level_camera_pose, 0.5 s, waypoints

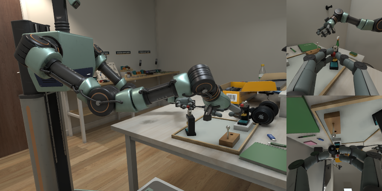R 298 224 694, 56 64 52, -68 0 73, 21, tips 0 -20 129, 12 18 130, -12 19 130. L 203 246 926, -4 0 -100, -100 0 4, 4, tips 0 11 145, 12 -9 147, -12 -10 146. Base. Camera 1108, -1 19 98, 100 6 0
R575556423556564552432500573021t500500500i500500500m500500500 L551562482496500400400500504004t500500500i500500500m500500500 B500500500

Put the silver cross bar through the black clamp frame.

R575558423556564552432500573022 L551564482496500400400500504001t500498499i500502499m500502500
